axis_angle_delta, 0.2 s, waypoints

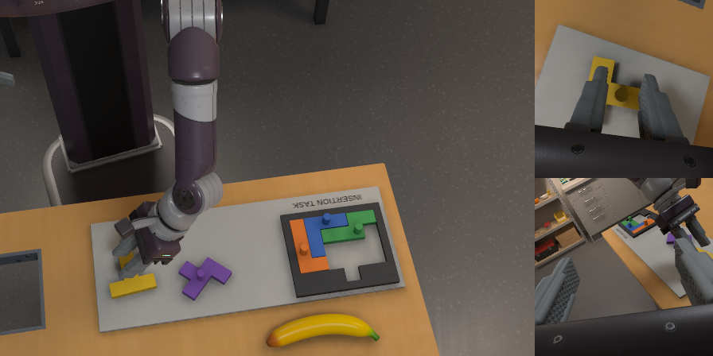R 275 -209 263, 50 86 -14, 84 -52 -18, 94. L 514 -79 68, -1 -59 -80, -100 2 0, 32. Camera 1119 -121 1414, -44 21 -87, 34 94 6

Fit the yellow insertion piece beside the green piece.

right position: 0.0 0.0 0.0; rotation: -0.54 -0.81 0.23 0.1
left position: -0.1 0.0 -1.4; rotation: 0.07 -0.46 0.89 0.1
